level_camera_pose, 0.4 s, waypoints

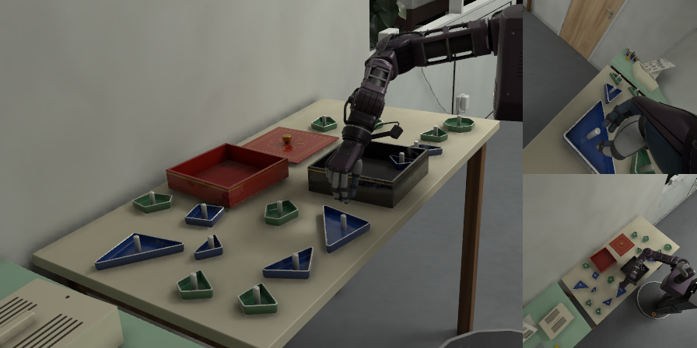R 143 593 1224, -2 100 -4, -65 -5 -76, 20, tips 13 23 105, 20 56 106, 5 56 105, -8 34 55, -18 32 50. Base. Camera 673, -3 40 92, 100 8 0
R536648556498600496435495424020t500500500i500500500m500500500r500500500l500500500 B500500500

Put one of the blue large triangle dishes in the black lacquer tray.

R533652552496600496429495429020
